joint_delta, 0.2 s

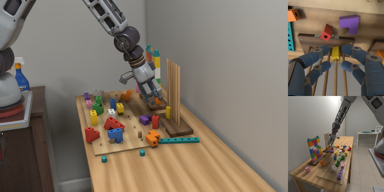R joints 16 31 116 24 14 -134, 829 -134 955, 37 0 -93, -9 100 -4, 22, tips 18 -19 147, 18 19 147, -18 19 146, -18 -19 147. Torso joints 453. Camera 498 -1220 1386, 24 91 -35, 96 -27 -4

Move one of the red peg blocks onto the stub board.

R507516458387575461518t500491500i500510500m500510500r500490500
